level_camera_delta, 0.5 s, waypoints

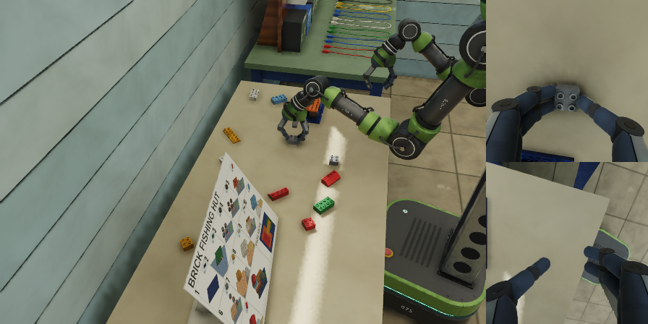R 501 861 1374, 0 100 0, 100 0 6, 45, tips 0 -31 145, 12 31 146, -12 31 146. L 151 959 1183, 0 100 0, -99 0 17, 26, tips 0 21 144, 12 -22 146, -12 -22 146. Base. Camera 1724, -3 67 74, 100 4 0

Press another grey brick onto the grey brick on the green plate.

R500500500500500500501t500501500i500499500m500500500 L511444531500502499485t500481492i500518494m500518494 B500500500
